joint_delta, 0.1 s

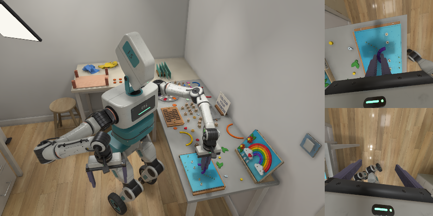R joints 143 83 -114 113 107 -114 72, 330 -419 233, 0 0 -100, -64 -77 0, 128. L joints 103 6 -113 58 -67 79 8, 571 53 78, 0 0 -100, -62 -79 0, 13. Torso joints 301. Base. Camera 859 -707 1064, -51 63 -59, 77 64 2

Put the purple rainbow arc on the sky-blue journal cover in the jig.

L489502497501495489504487 B500500500
